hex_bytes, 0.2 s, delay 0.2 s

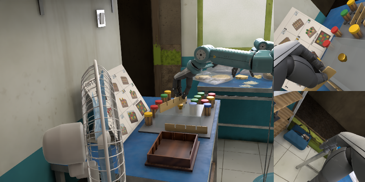R 680 431 1720, 5 100 -3, -91 6 41, 96, tips 15 -12 123, 21 106 124, 4 106 125. L 177 354 1113, -8 100 -3, 72 4 -69, 0, tips 15 -40 124, 21 -53 125, 4 -53 125. Base. Camera 1300, -2 28 96, 100 6 0

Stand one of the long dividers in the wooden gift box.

8008008008008008000008008008008008008008008008005BE86B8A480E82F662FFF800800800800800800800800800800800800
